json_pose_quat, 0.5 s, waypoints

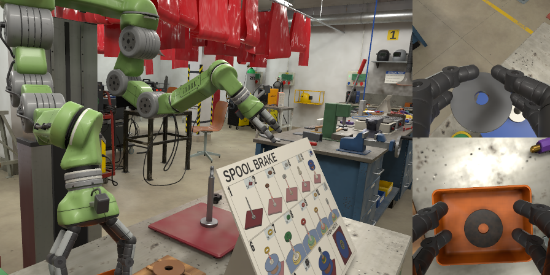R 631 -355 918, 34 -9 -94, -25 -97 0, 71, tips 18 -44 147, 18 43 147, -18 45 147, -18 -44 147. L 570 347 1082, 51 49 -70, 69 -72 0, 12, tips 18 18 143, 18 -10 141, -18 -41 147, -18 42 146. Base. Camera 1067 -647 1254, -60 78 -18, 78 62 5
{"right": {"position": [0.631, -0.355, 0.918], "rotation": [0.022, 0.976, -0.125, 0.177], "gripper": 0.071, "thumb": [0.018, -0.044, 0.147], "index": [0.018, 0.043, 0.147], "middle": [-0.018, 0.045, 0.147], "ring": [-0.018, -0.044, 0.147]}, "left": {"position": [0.570, 0.347, 1.082], "rotation": [0.145, -0.856, -0.345, -0.356], "gripper": 0.012, "thumb": [0.018, 0.018, 0.143], "index": [0.018, -0.010, 0.141], "middle": [-0.018, -0.041, 0.147], "ring": [-0.018, 0.042, 0.146]}, "base": [0.000, 0.000, 0.000]}

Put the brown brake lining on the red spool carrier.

{"right": {"position": [0.630, -0.287, 0.947], "rotation": [0.039, 0.944, -0.121, 0.304], "gripper": 0.079, "thumb": [0.018, -0.047, 0.147], "index": [0.018, 0.047, 0.147], "middle": [-0.018, 0.048, 0.147], "ring": [-0.018, -0.047, 0.147]}, "left": {"rotation": [0.144, -0.856, -0.346, -0.356], "middle": [-0.018, -0.020, 0.143], "ring": [-0.018, 0.021, 0.143]}}
